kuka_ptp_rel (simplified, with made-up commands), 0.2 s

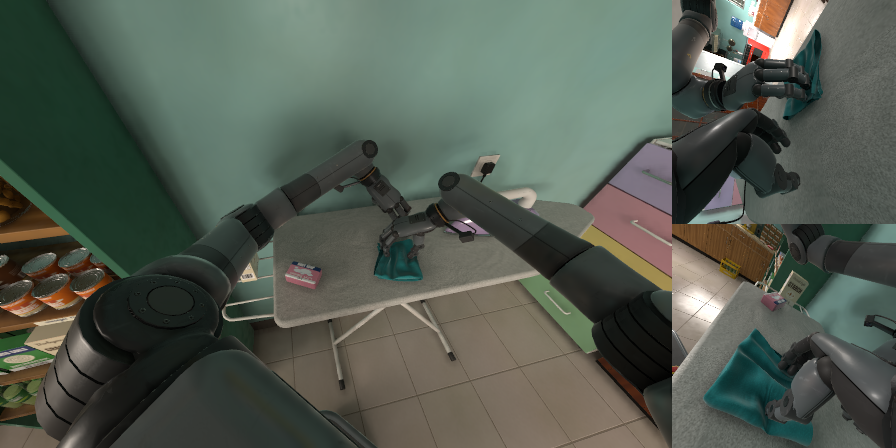R joints 80 17 -71 56 122 -71 -69, 561 119 901, -10 6 -99, -42 90 10, 50, tips 17 12 124, 26 78 125, 6 79 124, -15 74 121. L joints 46 44 -26 76 95 -78 -100, 675 195 926, 45 -20 -87, 38 92 -1, 40, tips 17 -19 124, 26 -75 125, 6 -75 125, -15 -75 121. Torso joints 642. Camera 119 45 1402, 61 40 -69, 55 -84 0

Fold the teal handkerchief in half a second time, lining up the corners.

R: PTP_REL {A1 -0.03, A2 0.13, A3 -0.01, A4 0.17, A5 0.00, A6 0.05, A7 0.05}
R: GRIP(47.3)
L: GRIP(40.1)
